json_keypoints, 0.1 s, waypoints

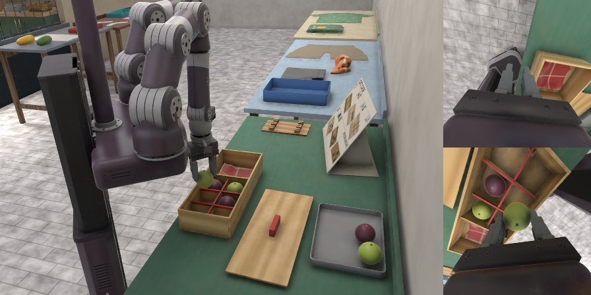R 218 20 140, 0 1 -100, -99 -14 0, 53. L 300 310 140, -1 0 -100, 80 -60 0, 22. Base. Camera -51 -1064 809, 26 85 -46, 95 -32 -4
{"right": {"points": [218.0, 19.1, 260.3, 254.8, 25.2, 140.5, 182.1, 14.8, 140.1]}, "left": {"points": [300.5, 310.1, 259.7, 316.6, 297.5, 139.6, 283.3, 322.6, 139.8]}, "base": [0.0, 0.0, 0.000]}

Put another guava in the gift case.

{"right": {"points": [218.5, 18.6, 227.2, 254.3, 23.8, 107.3, 183.1, 14.2, 107.1]}, "left": {"points": [301.6, 309.3, 260.0, 316.9, 297.0, 139.8, 283.4, 321.9, 140.2]}, "base": [0.0, -0.1, 0.000]}
